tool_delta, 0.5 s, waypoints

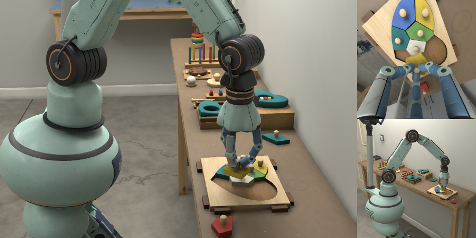R 128 532 980, 1 100 1, 52 0 -86, 7, tips 0 -12 144, 11 6 144, -9 5 144. Base. Camera 613, 0 40 92, 100 1 0

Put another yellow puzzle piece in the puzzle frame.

R495512528499499512507t500520487i474485479m526485479
